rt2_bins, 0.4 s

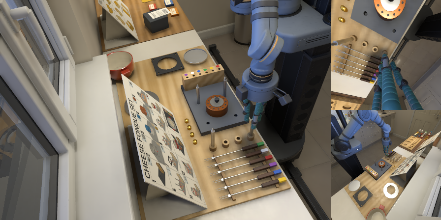R 349 385 914, 0 0 -100, -34 -94 0, 29. Base. Camera 694 929 1662, -7 -68 -73, -96 24 -13

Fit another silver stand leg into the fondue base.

0 128 128 125 128 128 128 196 128 128 128
